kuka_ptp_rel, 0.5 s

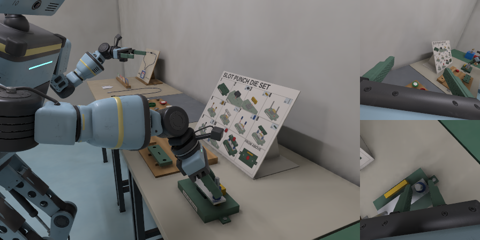R joints 109 46 -95 76 -115 53 43, 699 -346 871, 53 -3 -84, -5 -100 0, 36. L joints 6 49 59 107 115 -62 134, 421 552 1109, 89 -44 -7, -44 -90 -4, 110. Torso joints 412. Camera 596 -922 1260, 3 94 -34, 100 -4 -2

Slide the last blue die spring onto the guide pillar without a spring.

R: PTP_REL {A1 4.68, A2 4.62, A3 2.06, A4 15.20, A5 -0.06, A6 8.07, A7 3.27}
R: GRIP(35.8)
L: PTP_REL {A1 0.07, A2 0.10, A3 -0.16, A4 -0.13, A5 0.00, A6 0.07, A7 -0.03}
